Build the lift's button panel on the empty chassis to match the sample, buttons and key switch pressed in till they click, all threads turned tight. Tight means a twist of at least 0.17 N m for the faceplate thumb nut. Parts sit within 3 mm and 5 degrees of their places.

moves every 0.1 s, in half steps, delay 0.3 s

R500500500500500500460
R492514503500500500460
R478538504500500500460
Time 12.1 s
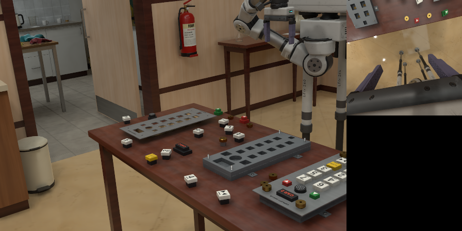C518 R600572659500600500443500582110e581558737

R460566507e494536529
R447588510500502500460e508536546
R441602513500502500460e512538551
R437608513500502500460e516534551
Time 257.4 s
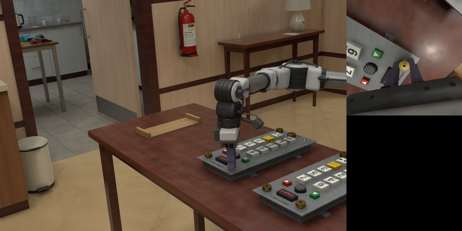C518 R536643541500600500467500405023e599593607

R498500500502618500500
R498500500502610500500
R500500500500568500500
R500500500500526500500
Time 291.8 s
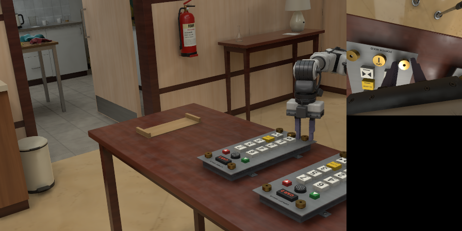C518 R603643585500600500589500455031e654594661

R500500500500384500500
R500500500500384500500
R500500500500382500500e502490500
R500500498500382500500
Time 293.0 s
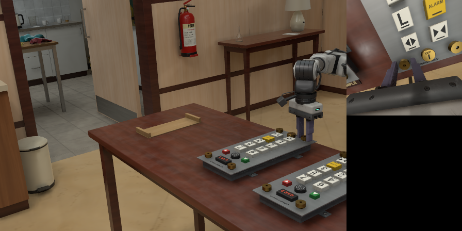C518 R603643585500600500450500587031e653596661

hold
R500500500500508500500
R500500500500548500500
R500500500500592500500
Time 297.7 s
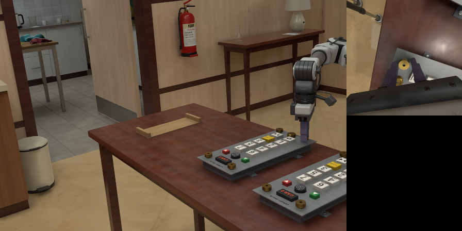C518 R603643585500600500470500405031e655585660

R500500500500382500500
R500500500500382500500e492534501
R500500500500384500500
R500500500500384500500e500498500
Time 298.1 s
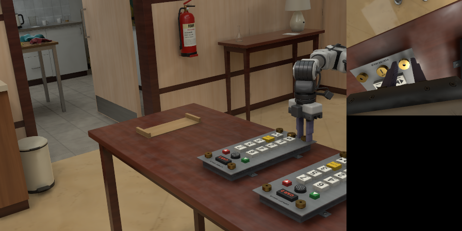C518 R603643585500600500553500415031e654592661

R500500500500382500500e502488500
R502500500500382500500
R500502500498384500500e498516498
R500500500500384500500e504490502
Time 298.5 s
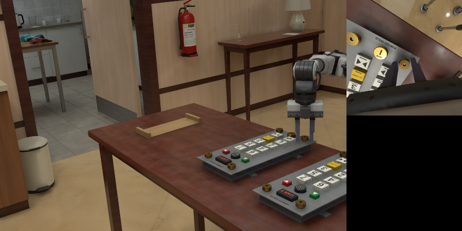C518 R603643585500600500599500486031e653596661

R500500500500382500500
R500500500500382498500
R500500500500384498500e498504500
R500500500500384500500e504480500
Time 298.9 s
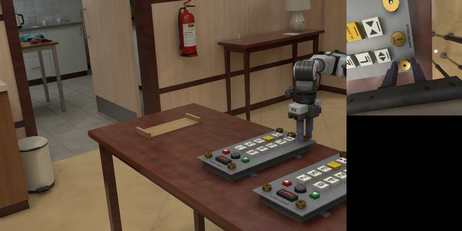C518 R603643585499600500574500567031e653596661

R500500500500382500500
R500500500500390500486
R500500500500432500500
R500500500500476500500
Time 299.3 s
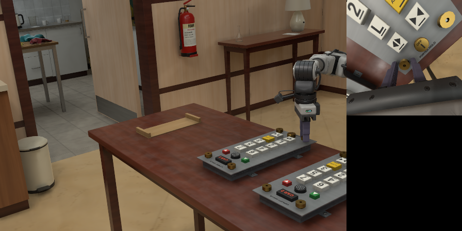C518 R603643585500600500496500600031e653596661

hold
hold
hold
R500500500500508500500
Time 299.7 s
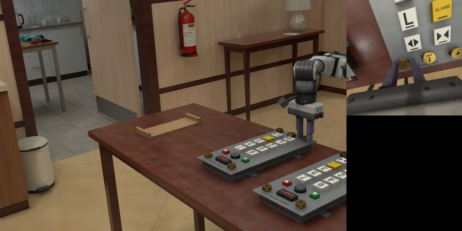C518 R603643585500600500447500585024e652598661

R500500500500548500500
R500500500500592500500
R500500500500612500500
R500500500500616500500
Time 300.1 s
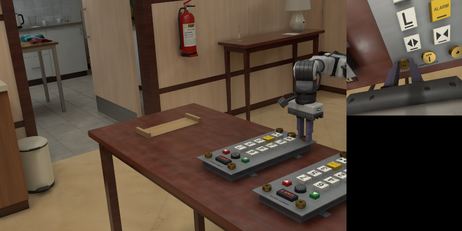C518 R603643585500600500452500588023e652598661

R500500500500618500500
R500500498500618500500
R500500498500618500500
R500500498500616500500
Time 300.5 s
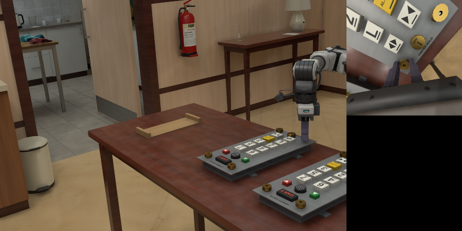C518 R603643585500600500532500595023e654593661

R500500498502616500500
R500500498502616500500
R500500498500618500500
R500500498500618500500
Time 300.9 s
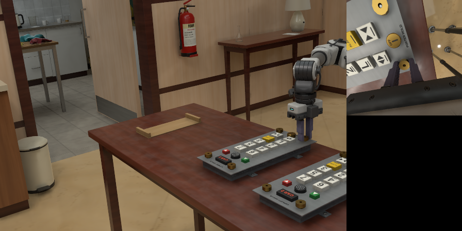C518 R603643586500600500593500536023e655586660

R500500498500616500500
R500500498500616500500
R500500498500618500500e502490498
R498500498500618500500
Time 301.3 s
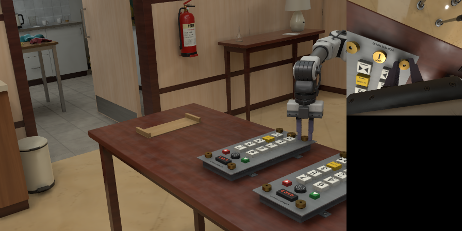C518 R603643586500600500587500451023e657578659

R498500498502616500500e496504502
R498500498502616500500e496508502
R498500498500616500500e500494498
R498500498500618502500e500500500
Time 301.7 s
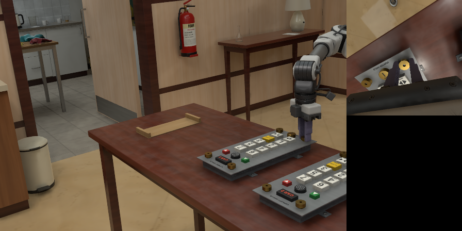C518 R603643585500600500519500402023e658573658

R498500500502618502500e500496498
R498500500500616500500e498508500
R500500500500616500500e500502500
R500500500500610500500
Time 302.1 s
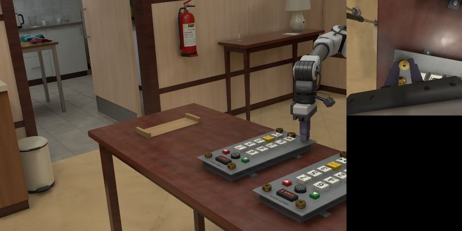C518 R603643585500600500437500422023e658573658

R500500500500570500500
hold
R500500500502504500500
hold
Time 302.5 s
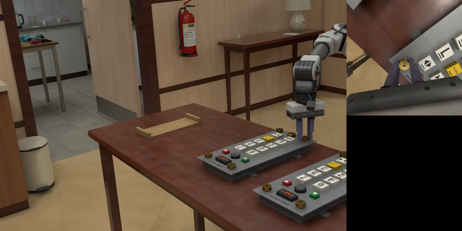C518 R603643585500600500400500492023e658572657

hold
R500500500500500500510
R500500500500500500508
hold
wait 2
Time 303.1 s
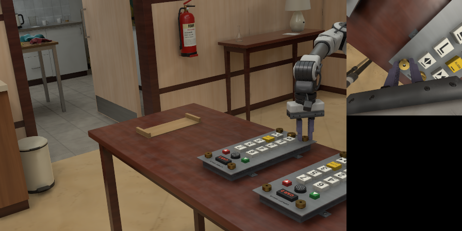C518 R603643585500600500400500497023e658570657

hold
R500500500500492500500
R500500500500450500500
R500500500500408500500e493540513
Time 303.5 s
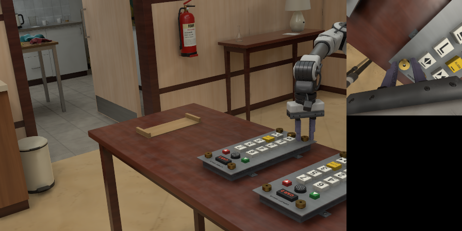C518 R603643585500600500400500497031e658570657

R500500500498388500500
R498500500498384500500
R500500500500382500500
R500500500500382500500
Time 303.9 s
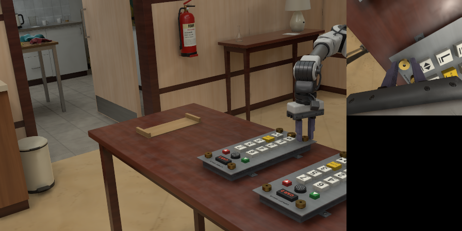C518 R603643585500600500407500462031e657574658

R500500500500384500500
R500502500500384500500
R500502498500382500500
R500500500500382500500e490540503
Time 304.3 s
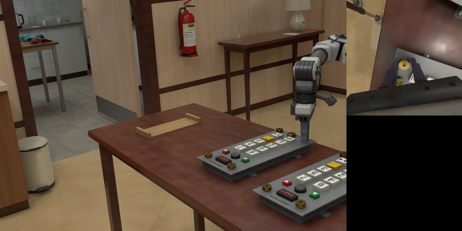C518 R603643585500600500470500405031e656583660

R500500500500384500500
R500500500500384500500
R500500500500384500500
R500500500498382500500
